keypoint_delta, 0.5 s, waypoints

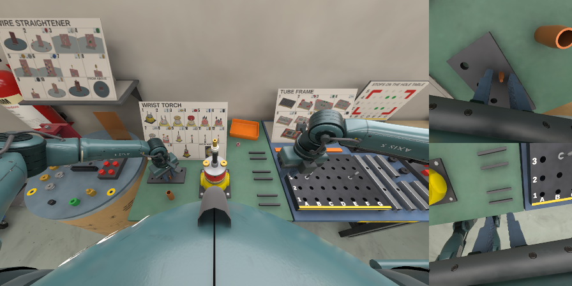R 243 423 237, -1 100 1, 100 1 5, 22. L -212 612 327, 0 100 -1, -70 0 -71, 27. Base. Head 0 49. Camera 643, 0 75 66, 100 0 0

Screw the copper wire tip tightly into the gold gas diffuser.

R500500500 L500504500520499520482499482 E500500
